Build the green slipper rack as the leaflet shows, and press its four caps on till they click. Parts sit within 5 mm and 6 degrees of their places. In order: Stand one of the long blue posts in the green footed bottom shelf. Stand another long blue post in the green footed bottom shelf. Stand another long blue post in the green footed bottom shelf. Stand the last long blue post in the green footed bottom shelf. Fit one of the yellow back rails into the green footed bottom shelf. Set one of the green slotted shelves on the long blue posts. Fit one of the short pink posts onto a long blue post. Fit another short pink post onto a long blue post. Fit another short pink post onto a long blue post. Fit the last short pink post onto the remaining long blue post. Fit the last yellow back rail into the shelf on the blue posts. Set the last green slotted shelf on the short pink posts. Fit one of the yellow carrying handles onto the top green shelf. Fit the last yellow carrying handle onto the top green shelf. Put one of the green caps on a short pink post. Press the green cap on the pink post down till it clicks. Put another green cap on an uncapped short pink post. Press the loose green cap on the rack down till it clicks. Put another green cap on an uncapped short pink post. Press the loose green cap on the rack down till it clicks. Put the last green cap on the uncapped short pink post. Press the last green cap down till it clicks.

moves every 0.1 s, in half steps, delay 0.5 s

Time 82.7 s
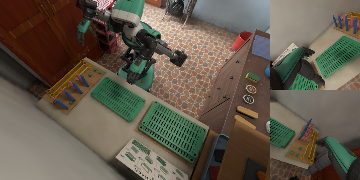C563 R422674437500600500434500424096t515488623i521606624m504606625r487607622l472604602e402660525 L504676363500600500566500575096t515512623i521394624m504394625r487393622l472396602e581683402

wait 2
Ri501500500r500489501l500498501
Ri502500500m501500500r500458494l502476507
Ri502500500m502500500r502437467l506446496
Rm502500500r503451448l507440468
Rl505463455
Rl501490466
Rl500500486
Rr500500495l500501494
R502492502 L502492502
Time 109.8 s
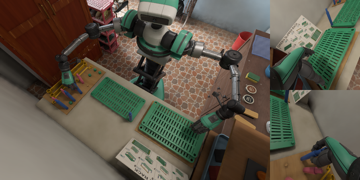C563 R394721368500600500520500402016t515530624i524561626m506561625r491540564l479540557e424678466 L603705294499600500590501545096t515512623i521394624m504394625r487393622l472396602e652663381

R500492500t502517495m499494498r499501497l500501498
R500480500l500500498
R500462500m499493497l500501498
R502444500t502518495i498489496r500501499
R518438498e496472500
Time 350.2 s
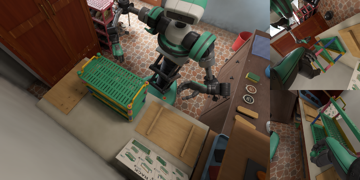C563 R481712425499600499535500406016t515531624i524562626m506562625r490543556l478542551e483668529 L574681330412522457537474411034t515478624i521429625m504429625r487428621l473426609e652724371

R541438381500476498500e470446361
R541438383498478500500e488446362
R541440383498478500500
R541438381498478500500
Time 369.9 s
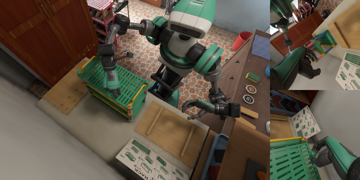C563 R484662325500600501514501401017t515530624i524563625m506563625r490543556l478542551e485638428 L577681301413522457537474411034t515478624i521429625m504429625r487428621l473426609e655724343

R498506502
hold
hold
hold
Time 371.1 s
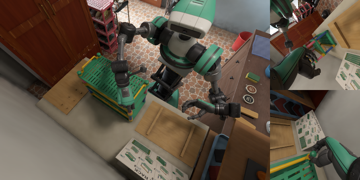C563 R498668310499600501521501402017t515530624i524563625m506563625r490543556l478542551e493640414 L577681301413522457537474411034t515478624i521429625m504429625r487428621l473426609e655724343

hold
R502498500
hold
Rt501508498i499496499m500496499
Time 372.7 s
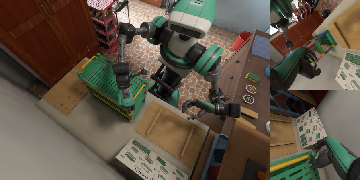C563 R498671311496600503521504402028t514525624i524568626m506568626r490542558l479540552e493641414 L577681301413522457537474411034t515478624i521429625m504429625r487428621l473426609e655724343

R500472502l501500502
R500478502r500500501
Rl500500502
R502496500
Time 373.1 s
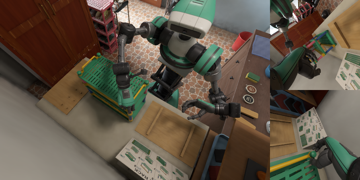C563 R498671311496600503521504402030t515524624i524569626m506569626r490540564l478539556e493641414 L577681301413522457537474411034t515478624i521429625m504429625r487428621l473426609e655724343

hold
Rt500505500i500494500m500494500
hold
Ri500494500m500494500
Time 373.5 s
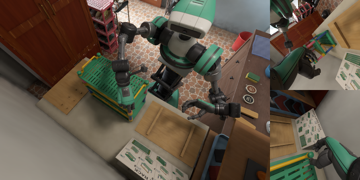C563 R498666311496600503521504402030t515524624i524569626m506569626r490540566l479539559e494639413 L577681301412522457537474411034t515478624i521429625m504429625r487428621l473426609e655724343

Rt500504500i500494500m500494500
Rt500504500i500494500m500494500
Rt500504500i500494500m500494500
Rt500504500i500494500m500494500
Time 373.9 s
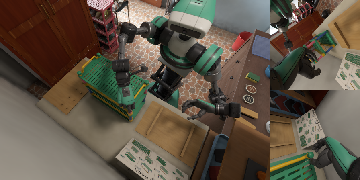C563 R498666311496600503521504402025t515527624i524566626m506566626r490540566l479539560e494639413 L577681301413522457537474411034t515478624i521429625m504429625r487428621l473426609e655724343

Rt500504500i500494500m500494500
Rt500504500i500494499m500495499
Rt500504500
R500504500t500505500
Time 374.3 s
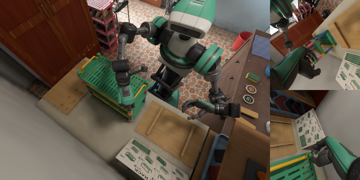C563 R498666311496600503521504402012t515532624i524559626m506558626r490540566l479539560e494639413 L577681301413522457537474411034t515478624i521429625m504429625r487428621l473426609e655724343

R500510500t500505500m500499500
R498514500t499505500
R500514502t500504499i499498500m500498500l500500499e496498506
R500518502t500508497i498496499m500497499r500500498l500501498
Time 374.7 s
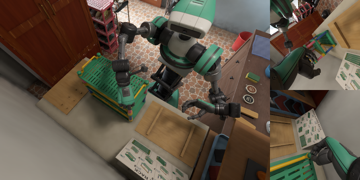C563 R498666311496600503521504402000t515536624i524552625m506551625r490540566l479539560e494639413 L577681301412522457537474411034t515478624i521429625m504429625r487428621l473426609e655724343

R500522500t501512495i498494498m499496498r500500497l501500497
R498524500r500500497l501501497
R498528500t501507498i499496499m500498500r500500497
R496530500r500500497l500500498
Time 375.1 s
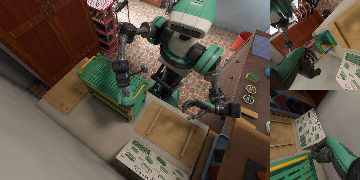C563 R498667311496600503521504402000t515540625i524551625m506550624r490540566l479539560e494640413 L577681301412522457537474411034t515478624i521429625m504429625r487428621l473426609e655724343

Rl500500498
hold
Rr500501499l500501499
hold
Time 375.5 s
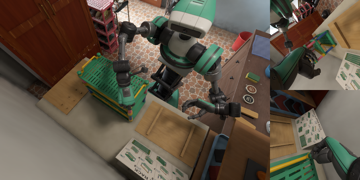C563 R498668311496600502521503402000t514541624i524549625m506548623r490540563l479540556e494639414 L577680301412522457537474411034t515478624i521429625m504429625r487428621l473426609e655723343

R496526498
R496516498
R498502498
R500478498t501505498i500499499m500501501r500500501l500500501
R506456500t500501499i500503500m500504501r500500502l500500502
R520450505t500495500i501512502m500509501l501497504
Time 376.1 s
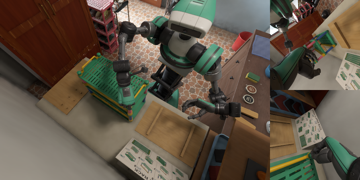C563 R498668311496600502521503402000t515541624i523549625m506547623r490541560l479541554e493639414 L577680301412522457537474411034t515478624i521429625m504429625r487428621l473426609e655724343

R530462507t500499500i501506500m500505501r500500502l501498503
R532474507t500495500i501512501m500508501r500500502l500499503
R530478505t500499500i500504499m500502500
R530480505t500494500i500507499m500506500r500500502e508484506
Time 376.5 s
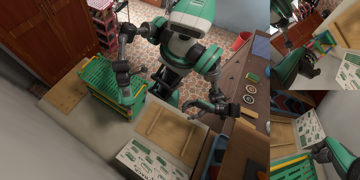C563 R498666311496600504521504402000t515540624i523548625m506549624r490541561l478541554e494639413 L576681301413522457537474411034t515478624i521429625m504429625r487428621l473426609e655724343

R530478507t500498500i500501499m500502500r500500502e510480506
R530476507t500493500i500506500m500507500
R530476507t500497500i500502500m500502500
R530478507t500493500i500507500m500507500
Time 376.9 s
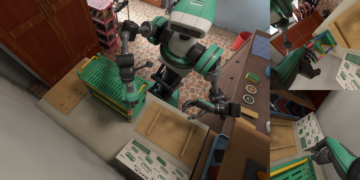C563 R503658312496600503521504402006t515537624i524558626m506557625r490541563l479539558e497636413 L577680301412522457537474411034t515478624i521429625m504429625r487428621l473426609e655723343

R530480507t500498500i500502500m500502500
R530478507t500493500i500507500m500507500
R532478507t500498500i500502500m500502500
R532478507t500493500i500507500m500507500
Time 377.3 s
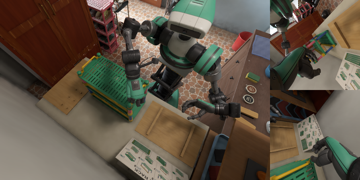C563 R509654313496600503521504402016t515531624i524563625m506563625r490541565l478539559e499632414 L577681301412522457537474411034t515478624i521429625m504429625r487428621l473426609e655724343

R530478505t501498500i500502500m500502500
R526480505t501493500i500506500m500506500
R522484505t500492500i500507500m500507500
R514490504
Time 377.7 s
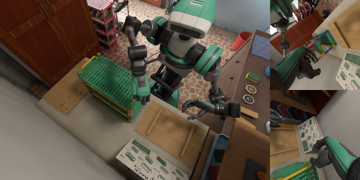C563 R515650314496600503521504402028t514526624i524568625m506569625r490541565l478539559e500630414 L576681301413522457537474411034t515478624i521429625m504429625r487428621l473426609e655724343

hold
hold
hold
hold
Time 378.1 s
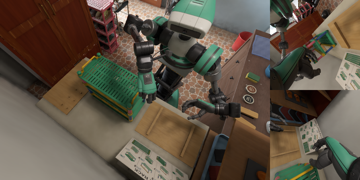C563 R521646315496600503521504402039t515520624i524574625m506574625r490541565l478539559e503628414 L577681301412522457537474411034t515478624i521429625m504429625r487428621l473426609e655724343

hold
hold
hold
hold
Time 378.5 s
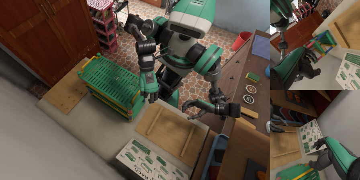C563 R522645316496600503521504402049t515515624i524579625m506579625r490541565l478539559e503627414 L577681301412522457537474411034t515478624i521429625m504429625r487428621l473426609e655724343

hold
hold
hold
hold
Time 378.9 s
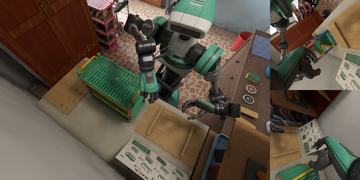C563 R522645316496600503521504402049t515515624i524579625m506579625r490541565l478539559e503627414 L577681301412522457537474411034t515478624i521429625m504429625r487428621l473426609e655724343

hold
hold
hold
hold
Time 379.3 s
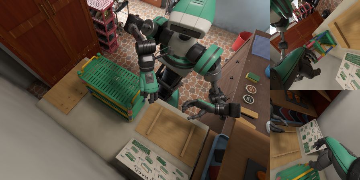C563 R522645316496600503521504402049t515515624i524579625m506579625r490541565l478539559e503627414 L577681301412522457537474411034t515478624i521429625m504429625r487428621l473426609e655724343

done
